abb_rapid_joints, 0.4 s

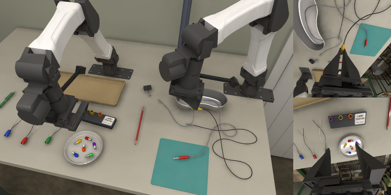R joints 0 30 69 86 89 1, 398 -295 116, -8 2 -100, 1 100 2, 75. L joints 48 13 90 73 90 -43, 292 87 120, 4 -5 -100, 100 -2 4, 9. Camera 807 43 705, -66 -16 -74, -22 98 -1
T_ROB_R: MoveAbsJ [0.2,29.6,69.3,85.8,88.8,0.9], vmax, fine, tool0;
T_ROB_R: g_MoveTo 75.0;
T_ROB_L: MoveAbsJ [48.0,12.6,90.4,73.4,90.1,-43.1], vmax, fine, tool0;
T_ROB_L: g_MoveTo 8.5;

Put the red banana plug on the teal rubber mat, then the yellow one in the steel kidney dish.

T_ROB_L: MoveAbsJ [60.7,1.5,105.3,70.2,89.6,-28.0], vmax, fine, tool0;
T_ROB_L: g_MoveTo 0.0;
